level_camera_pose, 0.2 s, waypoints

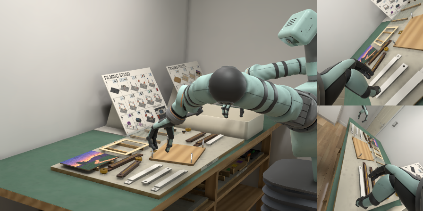R 342 428 1905, -1 100 -1, -94 -1 -35, 60, tips 13 3 105, 17 76 106, 4 76 105. L 25 432 1404, 0 100 0, 86 0 -51, 31, tips 13 -17 104, 18 -61 105, 3 -61 105. Base. Camera 560, 1 20 98, 100 -4 0
R585607726499600499406499465060t500500500i500500500m500500500 L506608601500600500586500449031t500500500i500500500m500500500 B500500500

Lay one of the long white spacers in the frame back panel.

R585607726500600499406499465060i500500499 L506608601500600500586500449032m500499501 B474478501
